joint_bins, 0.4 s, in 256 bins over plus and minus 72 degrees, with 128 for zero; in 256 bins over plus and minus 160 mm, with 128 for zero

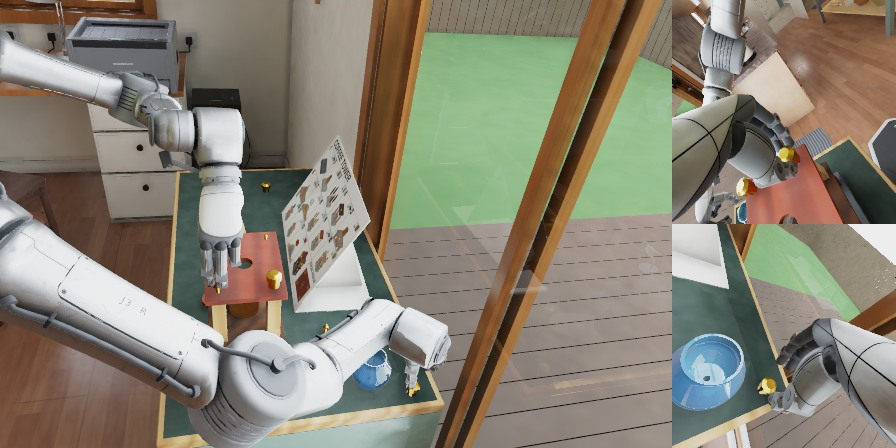R joints 41 38 -54 61 61 -33 0, 752 -318 66, 1 0 -100, 90 43 1, 41, tips 14 22 134, 25 79 136, 6 79 136, -11 43 71. L joints 58 24 -64 120 73 -69 -12, 421 -122 301, 1 0 -100, 34 94 0, 19, tips 15 -31 134, 26 -67 135, 7 -68 135, -11 -47 60. Torso joints 923. Base. Camera 205 -751 866, 48 67 -57, 84 -53 9

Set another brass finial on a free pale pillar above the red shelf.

128 128 128 128 128 128 128 100 128 128 128 128 128 128 128 128 128 128 128 128 126 128 127 127 126 129 127 11 128 128 128 128 128 128 128 128 128 128 128 128 128 128 128 128
